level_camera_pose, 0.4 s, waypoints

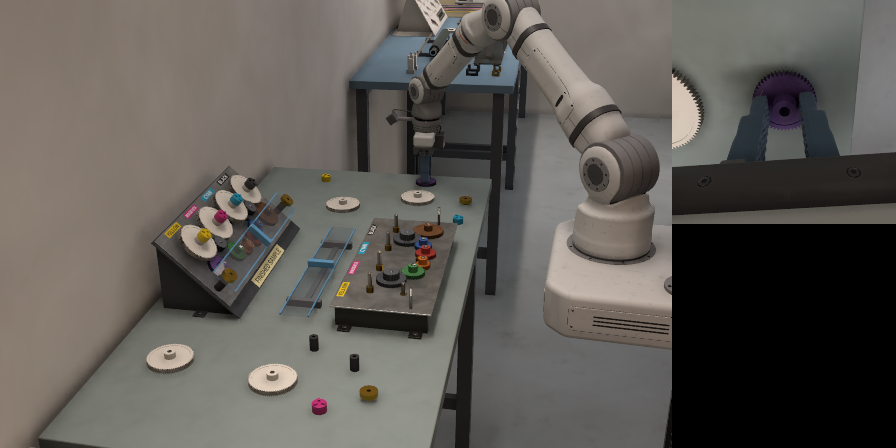R 201 800 2081, 0 100 0, 24 0 97, 24. Base. Camera 823, -1 41 91, 100 3 0
R550700770500600500524500597024 B500500500

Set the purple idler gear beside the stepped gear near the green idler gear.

R550699770499600500524500597000
